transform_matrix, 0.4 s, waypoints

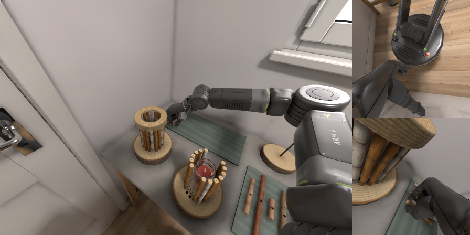R 566 -239 840, 6 -7 -100, 82 57 0, 2, tips 15 35 124, 16 59 125, 7 44 72, -9 40 64, -21 39 58. L 220 262 639, 16 45 -88, 38 79 48, 96, tips 15 12 123, 21 -106 124, 4 -106 125, -13 -107 122, -28 -104 102. Base. Head -24 32. Camera 158 -37 1271, 67 -35 -65, -40 -91 7
right matrix: -0.565 0.823 0.055 0.566 0.820 0.568 -0.075 -0.239 -0.093 0.003 -0.996 0.840; gripper: 0.002; thumb: 0.015 0.035 0.124; index: 0.016 0.059 0.125; middle: 0.007 0.044 0.072; ring: -0.009 0.040 0.064; little: -0.021 0.039 0.058
left matrix: -0.912 0.376 0.161 0.220 0.407 0.792 0.454 0.262 0.044 0.480 -0.876 0.639; gripper: 0.096; thumb: 0.015 0.012 0.123; index: 0.021 -0.106 0.124; middle: 0.004 -0.106 0.125; ring: -0.013 -0.107 0.122; little: -0.028 -0.104 0.102
base: 0.000 0.000 0.000
head: -0.423 0.558

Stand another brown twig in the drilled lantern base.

right matrix: -0.530 0.774 0.345 0.589 0.651 0.633 -0.419 -0.289 -0.543 0.003 -0.840 0.911; gripper: 0.000; thumb: 0.015 0.037 0.123; index: 0.016 0.056 0.125; ring: -0.010 0.040 0.064
left matrix: -0.912 0.376 0.161 0.220 0.407 0.793 0.454 0.262 0.044 0.480 -0.876 0.639
